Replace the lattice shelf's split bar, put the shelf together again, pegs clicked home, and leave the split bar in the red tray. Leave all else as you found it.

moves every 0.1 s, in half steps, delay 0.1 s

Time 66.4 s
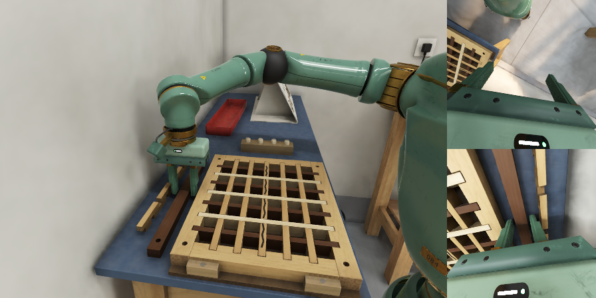C525 R477586383499600499402500518034e531523432 L565537292499600501517501401110e588510229

R516432488500518500500
R523442482500526500500
R528466479500534500497
R529488477500536500500
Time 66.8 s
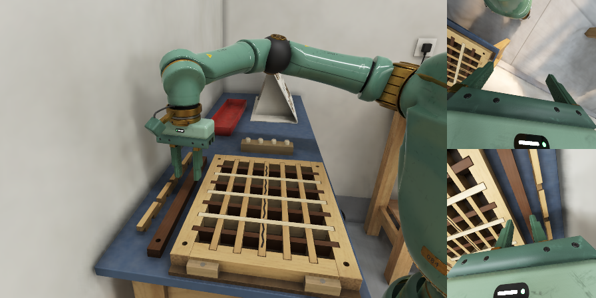C525 R482575379499600500407499536031e532517432 L565537292499600501517501401110e588510229

R531498476500536498500
R531502476500536498500
R531502476500538500500
R531502476500538500500
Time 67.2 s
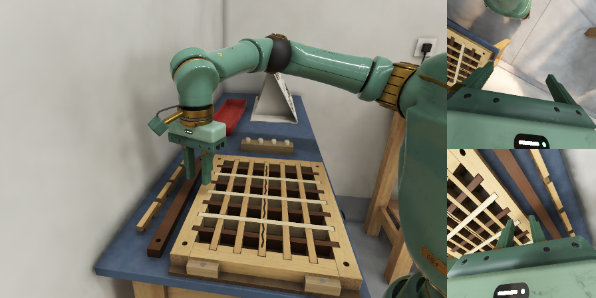C525 R488575374499600500420500560031e532518432 L565537292499600501517501401110e588510229

R531502476500536500497
R529502477500536500500
R531502476498536500500
R531502476498536500500
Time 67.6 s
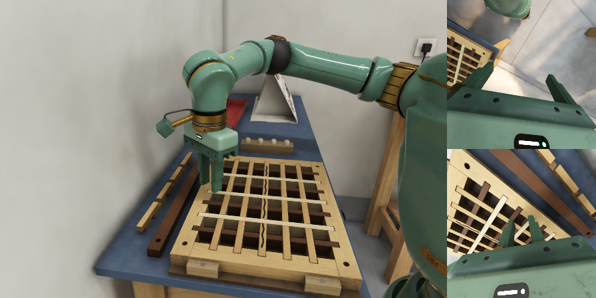C525 R495576369499600500440500580028e531519432 L565537292499600501517501401110e588510229

R531502476500538498500
R531502476500538498500
R531502474500536500500
R529502477500536500500
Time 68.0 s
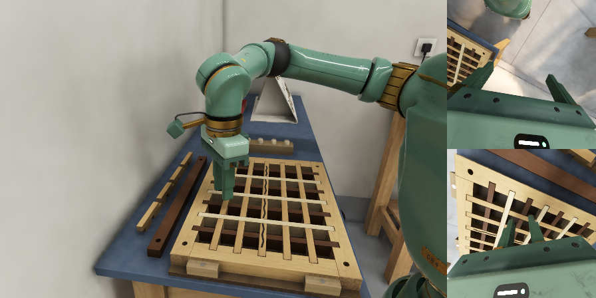C525 R501576364499600500464500593028e531520430 L565537292499600501517501401110e588510229

R529502477500536500497
R531504476500536500500
R531504476500536500500
R531506476500536500500
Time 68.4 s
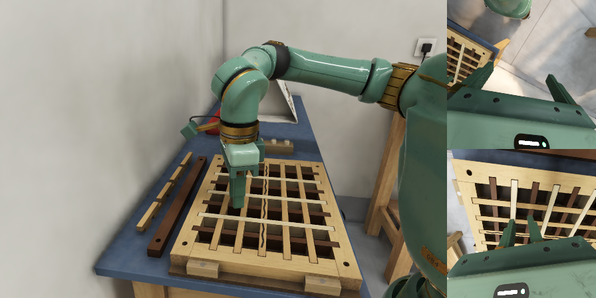C525 R508577358499600500491500600025e530522428 L565537292499600501517501401110e588510229

R529510477500536500500
R528520479500532498500
R523528482500526498500
R512536491500516500500
